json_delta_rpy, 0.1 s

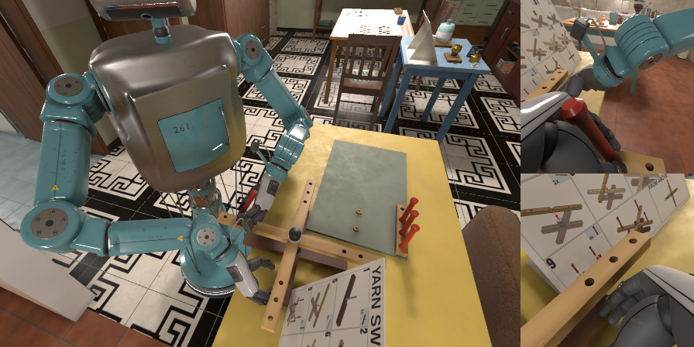R 537 -39 41, 13 71 -69, 80 -48 -35, 39, tips 15 20 124, 21 74 126, 4 74 125. L 360 -7 109, -40 -59 -70, -86 50 8, 12, tips 15 -33 124, 21 -59 126, 4 -61 125. Base. Camera 759 -207 678, -60 41 -69, 59 81 -4

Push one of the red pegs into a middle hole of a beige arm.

{"right": {"grip": 0.45}, "left": {"position": {"x": 0.0, "y": 0.0, "z": 1.0}, "grip": 0.00}}
